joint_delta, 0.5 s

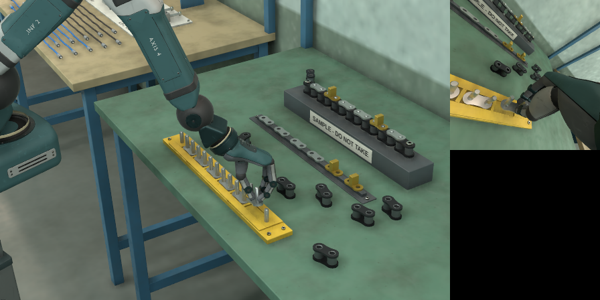R joints 49 39 120 -18 -11, 413 -391 66, -6 -11 -99, 77 -64 3, 2, tips 16 36 124, 21 54 125, 4 52 125. Torso joints 743. Base. Camera -566 -1304 950, 60 62 -50, 70 -72 -5

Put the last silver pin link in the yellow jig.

R503511498492497498t500505499i500497499m500498499 B500500500
